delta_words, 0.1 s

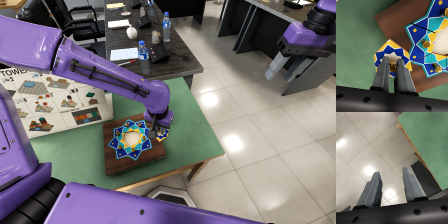R 318 243 306, 0 100 0, -98 0 17, 40. L -32 488 264, 1 100 1, -94 0 34, 15. Base. Camera 573, 0 81 59, 100 0 0

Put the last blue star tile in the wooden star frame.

R right 0 tipaway 0 L left 66 up 1 near 3 tipnear 1 cw 2 tipleft 1 close 15 B500500500
